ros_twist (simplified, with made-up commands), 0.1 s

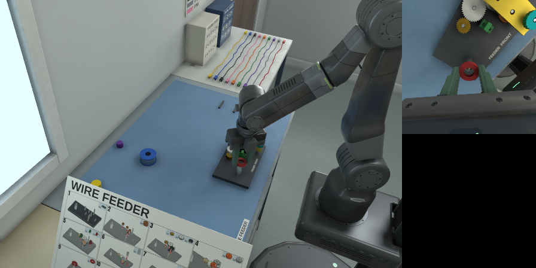R 394 54 935, 0 0 -100, -76 -65 0, 34. Base. Camera 253 843 1688, 26 -72 -64, -92 -39 7

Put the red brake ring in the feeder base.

twist: {linear: {x: 0.001, y: 0.001, z: -0.023}, angular: {x: 0.00, y: 0.00, z: 0.00}}
gripper: {position: 0.025}
cmd_vel: {linear: {x: 0.000, y: 0.000}, angular: {z: 0.00}}
